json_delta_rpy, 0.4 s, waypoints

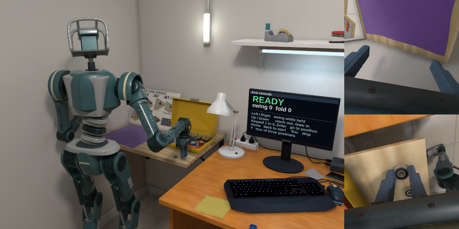R 225 -451 28, 1 0 -100, -96 27 -1, 24. L 428 196 146, 56 -11 -82, -71 45 -54, 110. Base. Camera -1352 -874 813, 91 28 -31, 29 -96 -2

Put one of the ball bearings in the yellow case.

{"right": {"position": {"x": 34.9, "y": -12.8, "z": 44.9}, "rotation": {"roll": -0.1, "pitch": 0.2, "yaw": 0.4}, "grip": 0.13}, "left": {"position": {"x": 0.0, "y": 0.1, "z": 0.2}}, "base": {"forward": -0.2, "left": 0.0, "turn_left": 0.0}}
